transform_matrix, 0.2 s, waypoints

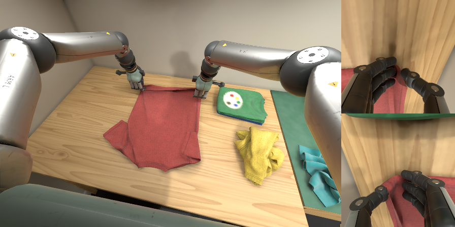R 736 -40 32, 29 8 -95, -96 1 -29, 14, tips 0 -17 145, 23 14 146, 0 14 147, -23 14 146. L 738 292 32, 28 -8 -96, 96 -1 29, 9, tips 0 14 145, 23 -12 147, 0 -12 146, -23 -12 147. Base. Head 10 52. Camera 131 14 599, 60 11 -79, 17 -99 0
right matrix: 0.017 -0.957 0.288 0.736 -0.997 0.006 0.081 -0.040 -0.080 -0.289 -0.954 0.032; gripper: 0.014; thumb: 0.000 -0.017 0.145; index: 0.023 0.014 0.146; middle: 0.000 0.014 0.147; ring: -0.023 0.014 0.146
left matrix: 0.029 0.958 0.284 0.738 0.997 -0.006 -0.081 0.292 -0.075 0.285 -0.955 0.032; gripper: 0.009; thumb: 0.000 0.014 0.145; index: 0.023 -0.012 0.147; middle: 0.000 -0.012 0.146; ring: -0.023 -0.012 0.147
base: 0.000 0.000 0.000
head: 0.173 0.906

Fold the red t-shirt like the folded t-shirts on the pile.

right matrix: 0.018 -0.955 0.296 0.739 -0.997 0.007 0.082 -0.040 -0.081 -0.297 -0.952 0.032; gripper: 0.031; thumb: 0.000 -0.029 0.145; index: 0.023 0.020 0.146; middle: 0.000 0.020 0.146; ring: -0.023 0.020 0.146
left matrix: 0.030 0.956 0.292 0.740 0.997 -0.007 -0.080 0.292 -0.074 0.293 -0.953 0.033; gripper: 0.025; thumb: 0.000 0.021 0.145; index: 0.023 -0.020 0.147; middle: 0.000 -0.021 0.146; ring: -0.023 -0.019 0.146
